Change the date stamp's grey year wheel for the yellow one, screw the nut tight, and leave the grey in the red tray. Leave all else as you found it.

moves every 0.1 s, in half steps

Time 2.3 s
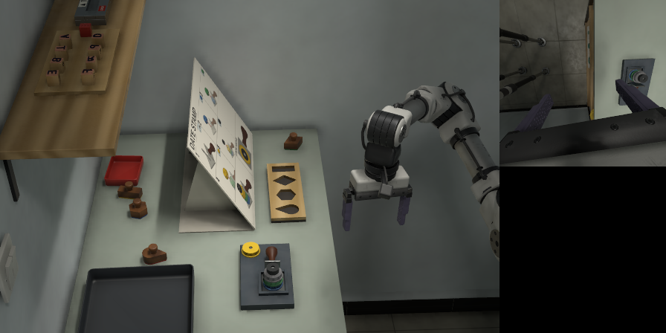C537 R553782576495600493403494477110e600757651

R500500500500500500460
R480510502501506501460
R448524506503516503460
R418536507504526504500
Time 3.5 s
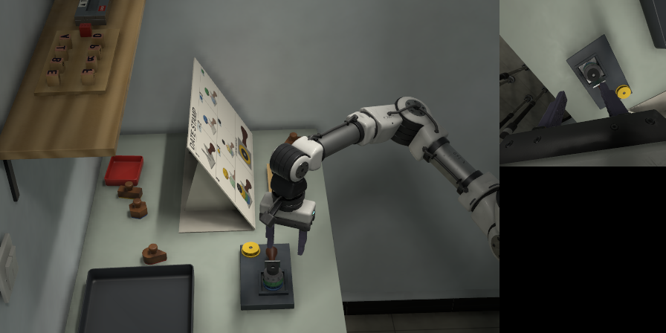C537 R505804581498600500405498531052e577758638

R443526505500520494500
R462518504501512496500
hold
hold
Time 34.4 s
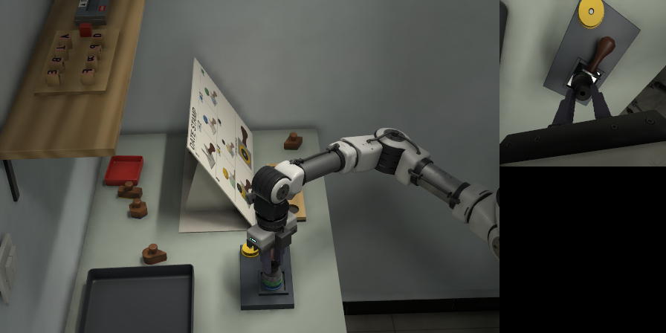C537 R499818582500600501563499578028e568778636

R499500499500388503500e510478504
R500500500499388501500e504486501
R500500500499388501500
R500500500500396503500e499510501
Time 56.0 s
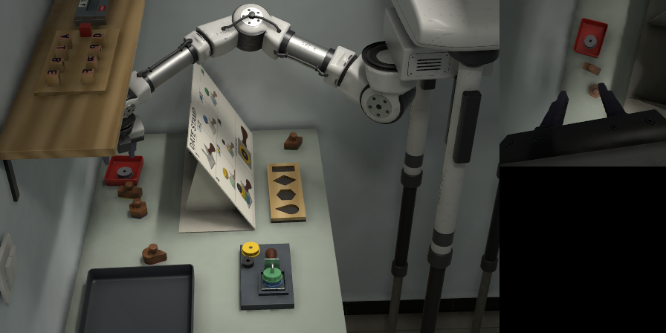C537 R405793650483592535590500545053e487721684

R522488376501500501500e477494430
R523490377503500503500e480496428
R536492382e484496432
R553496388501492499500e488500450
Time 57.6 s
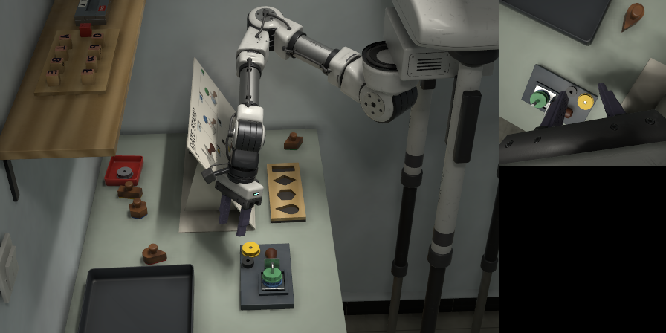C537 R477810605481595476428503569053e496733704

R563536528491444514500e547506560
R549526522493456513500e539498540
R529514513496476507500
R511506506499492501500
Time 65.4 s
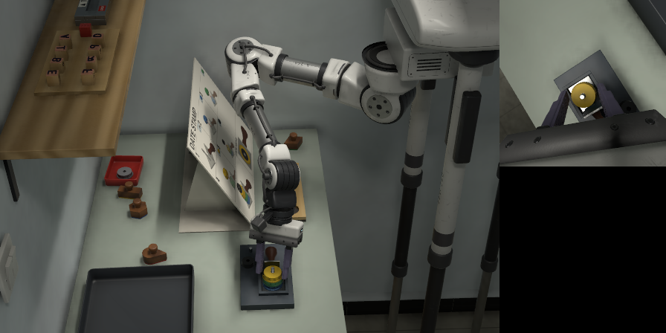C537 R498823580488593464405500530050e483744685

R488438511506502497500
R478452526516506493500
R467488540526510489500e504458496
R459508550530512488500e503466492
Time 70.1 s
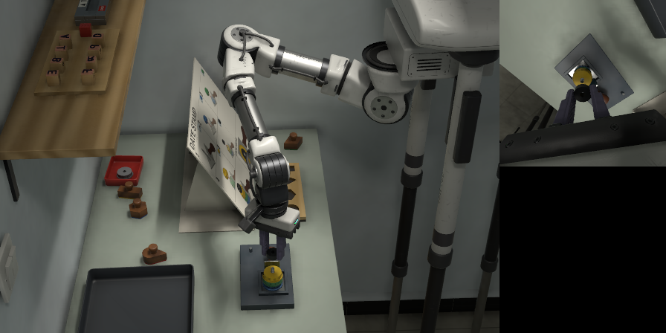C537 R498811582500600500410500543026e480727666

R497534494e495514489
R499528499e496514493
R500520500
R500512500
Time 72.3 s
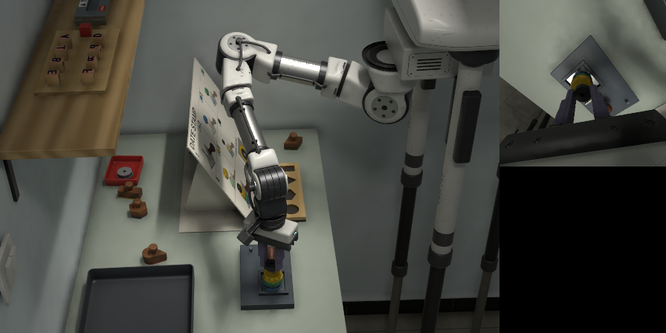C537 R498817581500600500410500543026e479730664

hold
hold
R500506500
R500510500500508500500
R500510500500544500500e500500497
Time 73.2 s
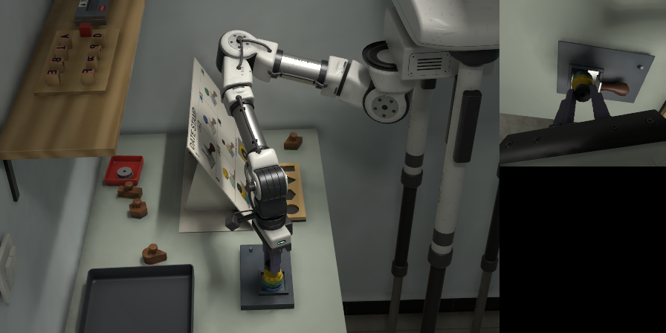C537 R498817581500600500468500595026e479729664

R499510499501608499500e500498494
R499508499500608500500e502496493
R500500500500606500500e501492499
R500498500501606499500
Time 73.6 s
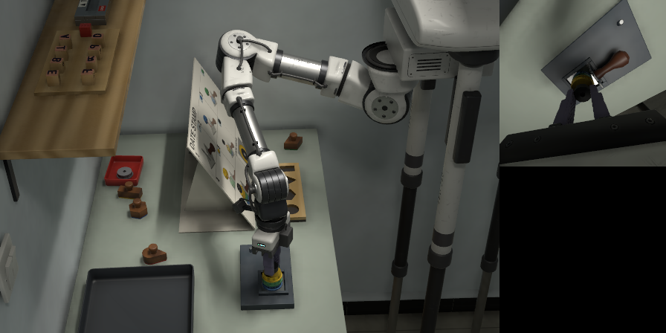C537 R498819581500600500545500589026e480728663

R500498500501606499500e501490496
R499498499501606499500
R499498499501606499500e503486494
R500498500501606499500
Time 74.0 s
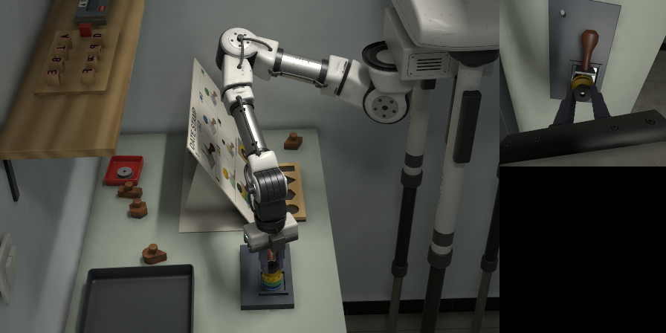C537 R498819581501600500595499531026e480726663

R500498500500606500500
R500498500500608500500e503488497
R500498500501608499500
R500498500501606499500e504484493
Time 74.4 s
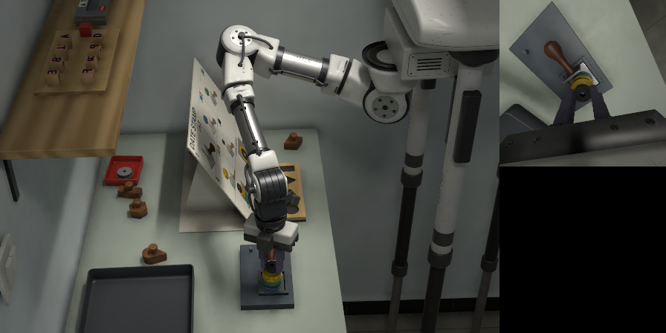C537 R498819581500600500593500462026e480724662

R500498500501606499500
R500498500500606500500
R500498500500606500500e496520507
R500500500501606499500
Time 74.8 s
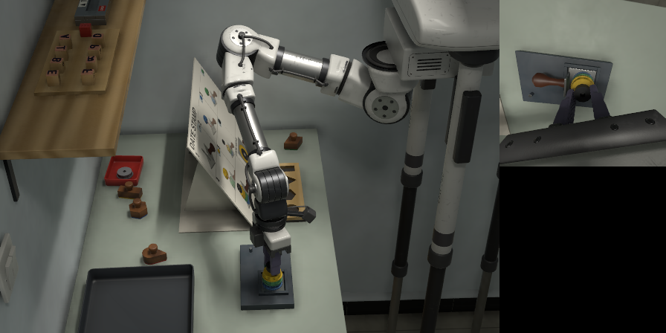C537 R498818581500600500539500408026e480724662

R500500500501606499500
R501500499500606500500e501494499
R501498499500606500500e504486496
R500498500501606499500
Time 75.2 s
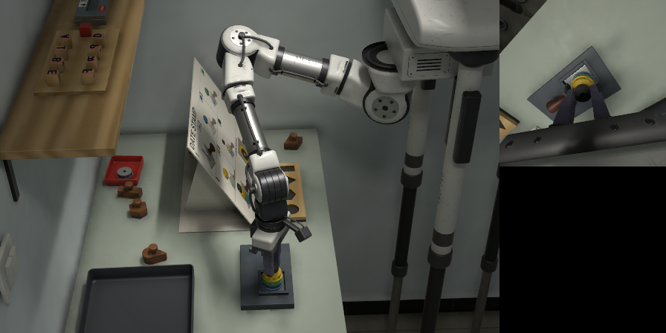C537 R498819581500600500453500411026e480724662

R499498499501600499511e501488499
R500498500500564500500
hold
hold
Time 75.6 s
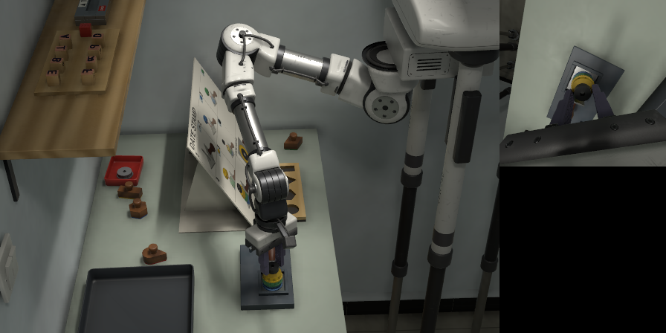C537 R498818581500600500424500435037e481723661

R500500500500500500500
hold
hold
hold
R500500500500454500500e500500500
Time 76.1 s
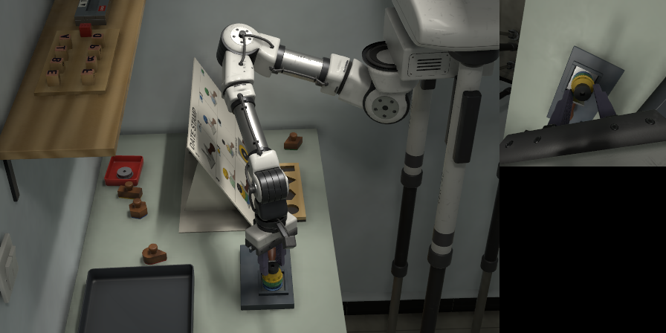C537 R498818581500600500426500433037e481723661

R500500500499406501500
R500500500499388501500e497512506
R500500500499388501500
R500500500500388500500e497510503
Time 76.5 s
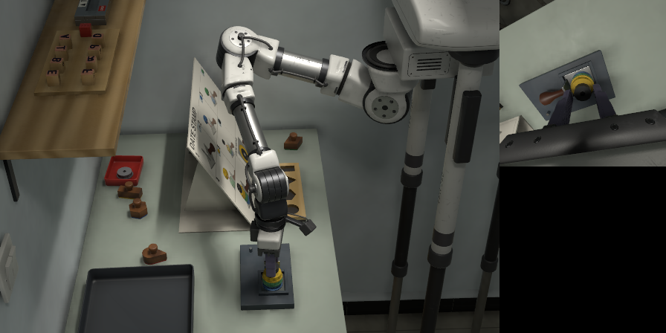C537 R498818581500600500499500400037e480725663

R500500500500388500500
R500500500499388501500e499508504
R500500500499388501500
R500500500499386501500e499506504
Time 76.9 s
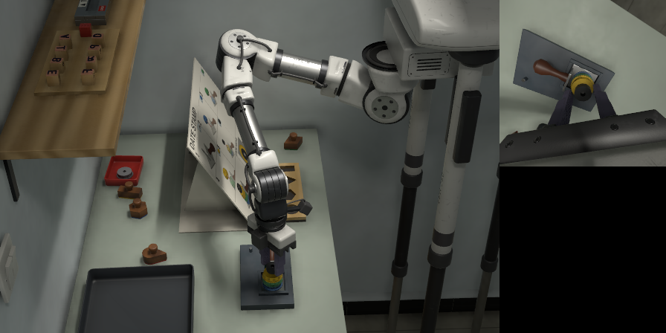C537 R498818581500600500573500432037e480727663

R500500500499386501500
R499500501500388503500e499506501
R500500500500388503500e499504499
R500500500500388500500
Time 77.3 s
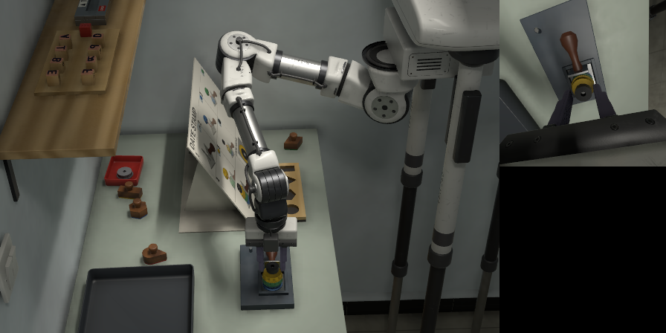C537 R498818581500600500600500509037e479729664

R500500500500388500500e499506501
R500500500499388501500
R500500500499386501500e500502500
R500500500499386501500
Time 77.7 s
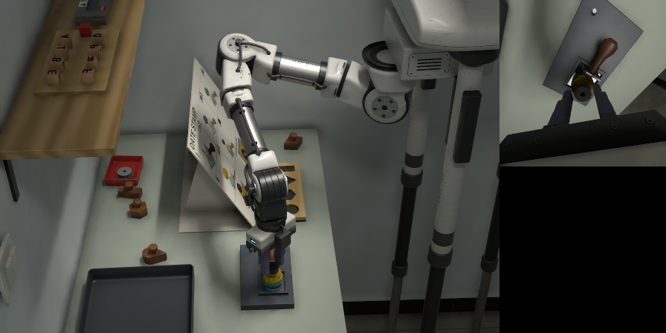C537 R498818581500600500560500580037e479730664

R500500500499388501500e500504500
R500500500499388501500
R500500500499388501500e500502500
R500500500499386501500
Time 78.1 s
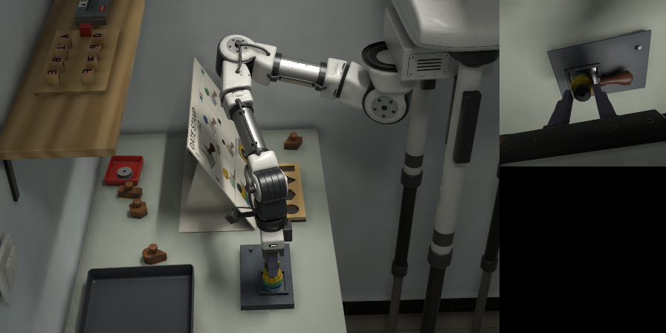C537 R498818581500600500481500598037e479732665

R500500500499386501500e500500500
R500500500499388501500
R500500500500388503500e499504501
R500500500499388501500e500504500
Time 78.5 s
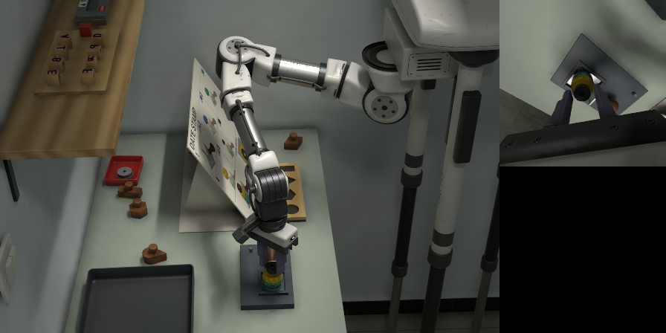C537 R498818581500600500414500551037e479733665

R500500500499394501500
R500500500500434500500
R500500500500476500500
hold
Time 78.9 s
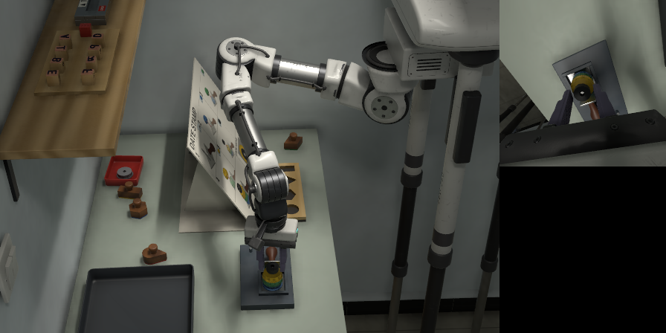C537 R498818581500600500401500514037e479734665

R500500500500500500479
hold
hold
hold
hold
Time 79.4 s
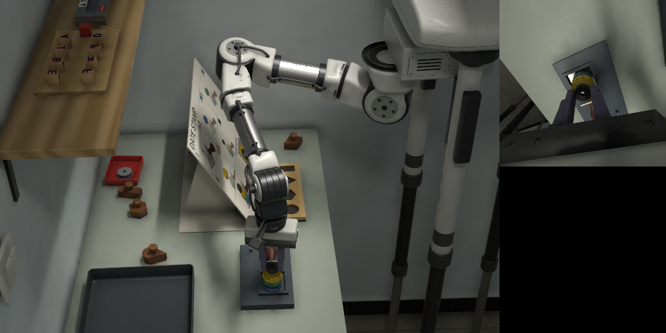C537 R498818581500600500401500514026e479734665

hold
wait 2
R500500500500546500500e501492496
R500502500501594499500
R500502500501612499500e500494500
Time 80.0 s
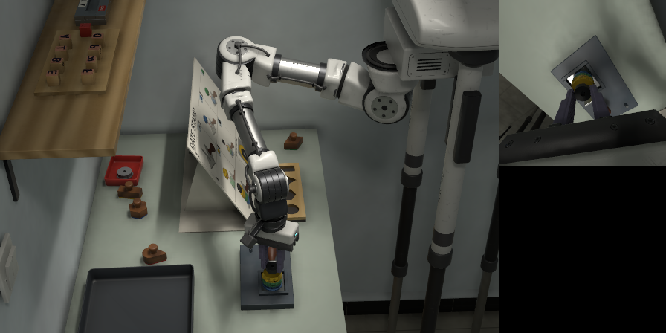C537 R498818581500600500411500546026e479733665

R500500500501612499500
R500500500500612500500e501494499
R499500499500612500500
R497500500501612499500e500494500
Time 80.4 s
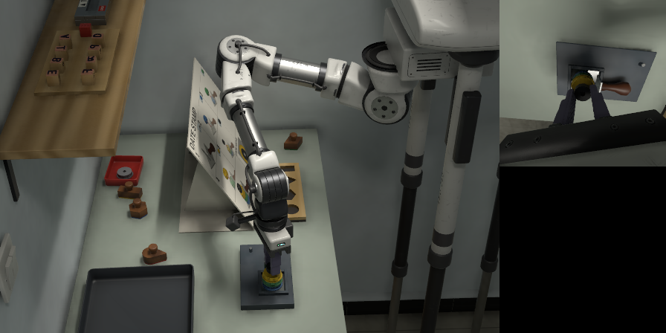C537 R498818581500600500474500596026e479732665

R499500501501614499500
R500502500501614499500e501492496
R500502500501612499500
R500500500501612499500e501492496
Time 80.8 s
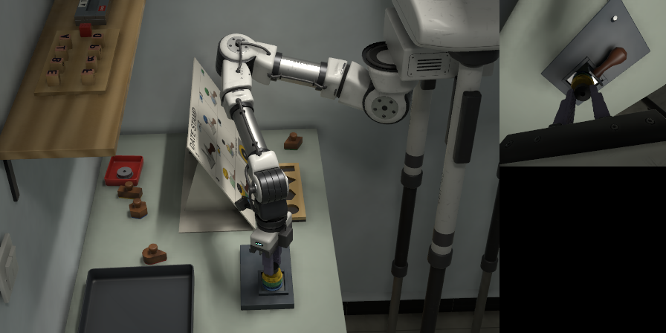C537 R498818581500600500554500584026e479731664

R500500500501614499500
R500502500501614499500e500492500
R500502500501612499500
R500502500501612499500e501492496
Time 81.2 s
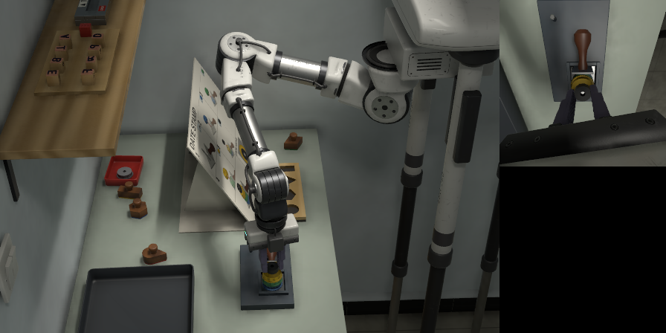C537 R498818581500600500599500516026e479729664

R500502500500612497500
R500502500500614497500e501492501
R500502500500614497500
R500502500500612497500e503490497
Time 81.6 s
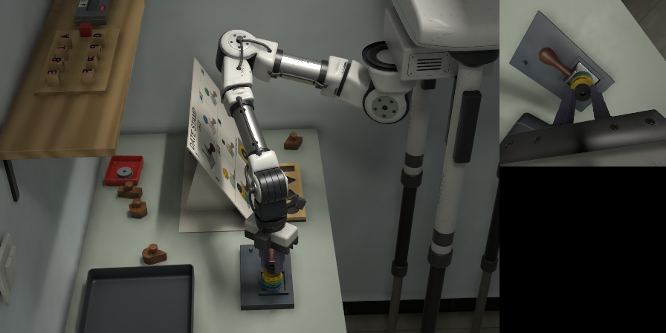C537 R498818581500600500578500437026e479728663

R500502500499612499500
R500502500500614500500
R500502500501614499500e500494500
R499502499500612497500
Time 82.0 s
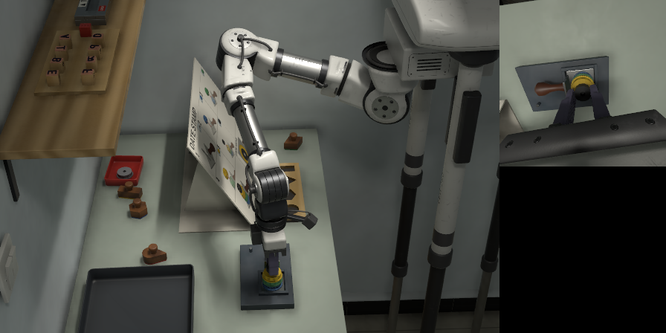C537 R498819581500600500506500400026e480726662

R500502500500612500500e503488497
R500502500500612500500
R500502500501606499511e503488494
R500500500500568500500
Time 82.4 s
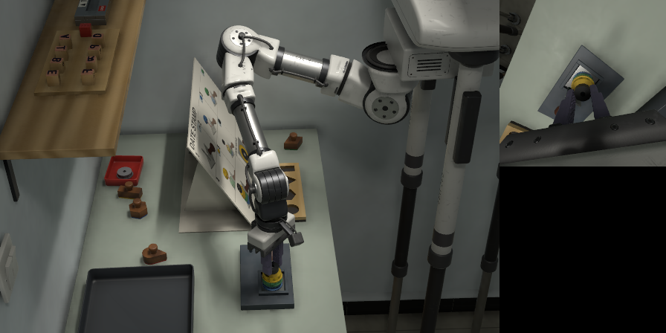C537 R498819581500600500431500427026e480724662

R500500500500524500500
hold
hold
hold
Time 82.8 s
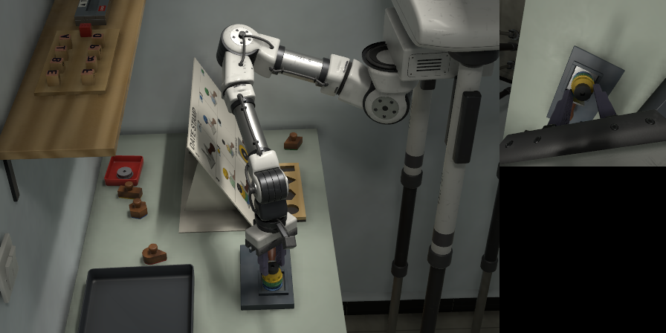C537 R498819581500600500424500435037e481723662

R500500500499454501500
R500500500499408501500e499506501
R500500500500388500500
R500500500500388500500e497510503
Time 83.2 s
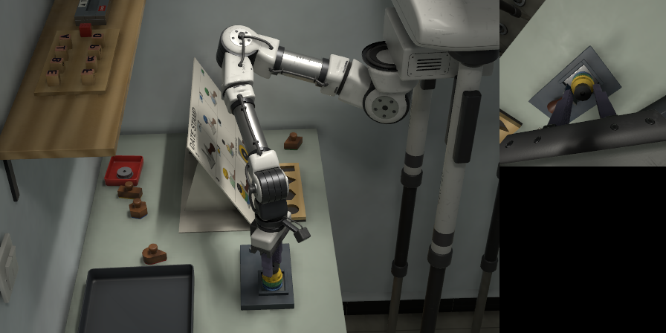C537 R498819581500600500468500405037e480725662

R500502500499388501500
R500500500499386501500e499508504
R500500500499386501500
R499500499499388501500e499506501
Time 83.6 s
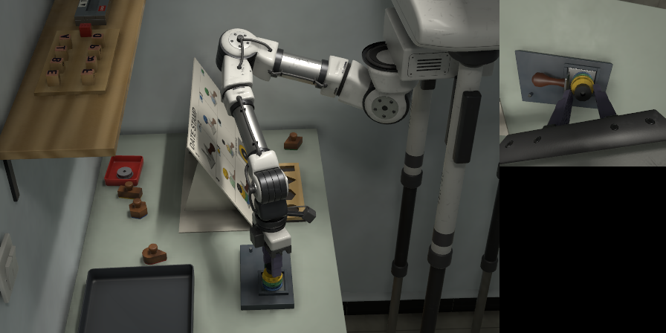C537 R498819581500600500549500413037e480727663

R500500500499388501500
R500500500500388503500e499506499
R500500500500388503500e499506501
R500500500500386500500e499506501
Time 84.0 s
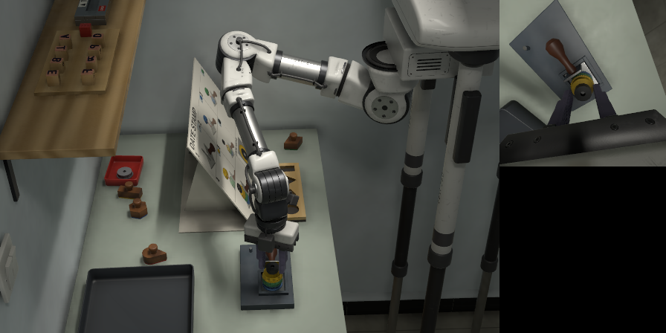C537 R498819581500600500595500468037e479729664

R500500500500386500500
R499500501499388501500e500506500
R499500501499388501500
R500500500499388501500e500502500
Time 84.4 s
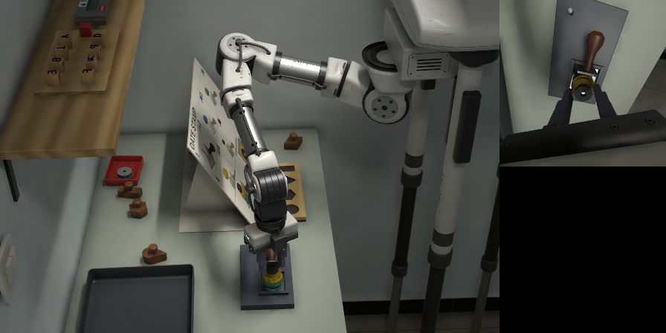C537 R498819581500600500582500558037e479731664

R500500500499388501500
R500500500499388501500e500504497
R500500500499386501500
R500500500499386501500e500500500
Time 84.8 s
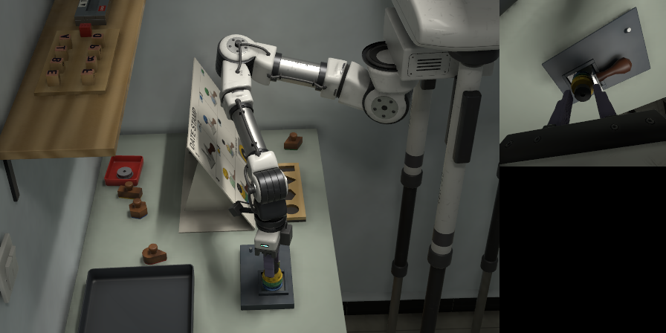C537 R498819581500600500512500599037e479732665

R500500500499388501500
R500500500500388503500e499502501
R500500500499388501500
R500500500499388501500e500502500
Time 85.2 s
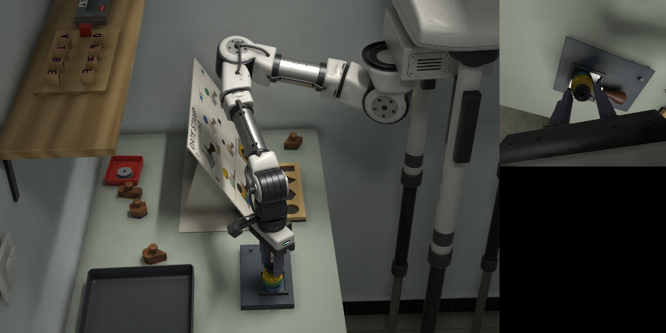C537 R498819581500600500434500575037e479733665

R500500500499388501500
R500500500499394501500e500500503
R500500500500432500500
hold
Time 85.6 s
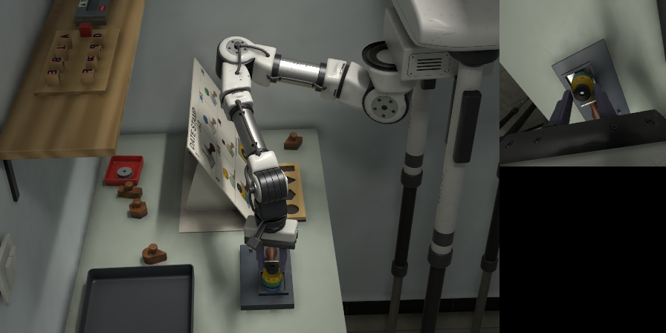C537 R498819581500600500401500515037e479733665

hold
R500500500500500500479
hold
hold
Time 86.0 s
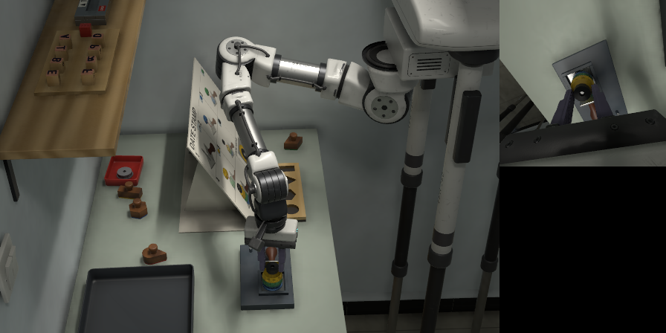C537 R498819581500600500401500513027e479733665

hold
hold
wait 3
R500500500500548500500
R500500500500594500500e501496499
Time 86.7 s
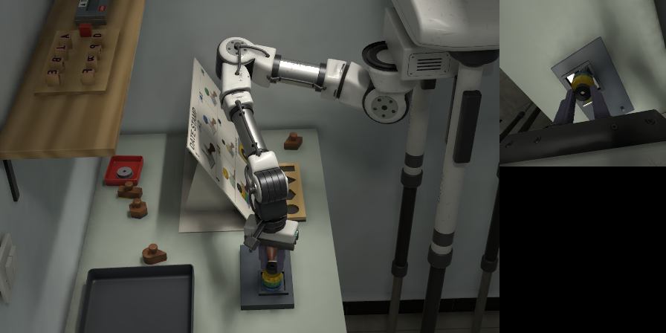C537 R498819581500600500407500536026e479733665

R500500500501612499500
R500500500501612499500e500494500
R500500500501612499500
R500502500501612499500e502492493
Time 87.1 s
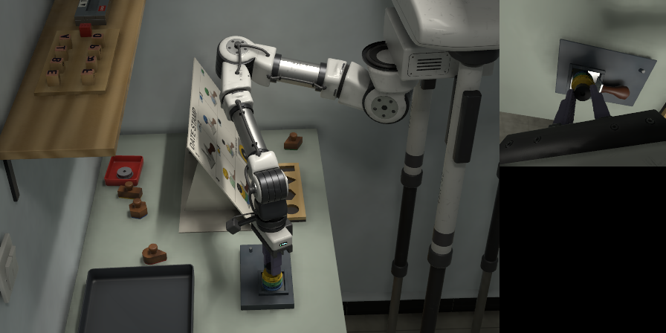C537 R498819581500600500464500593026e479732665

R500502500501612499500
R497500500501614499500e501494499
R497500500501614499500
R500500500501612499500e501492496
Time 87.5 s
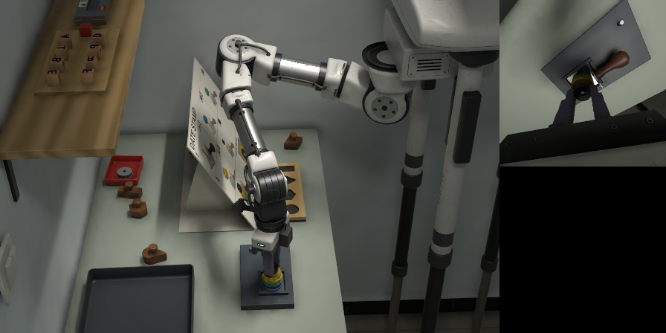C537 R498819581501600500545500589026e479731664

R500502500501612501500
R500502500503612500500
R500500500501614499500e500496500
R500500500500614497500e503488497
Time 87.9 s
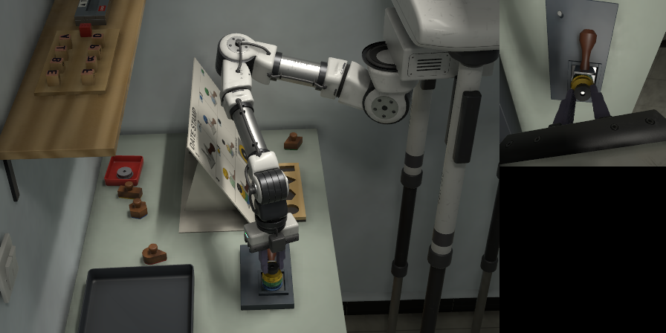C537 R498819581500600500596500526026e479730664

R500502500501612499500
R500502500501612499500
R500500500500614497500e501494501
R500500500500614497500
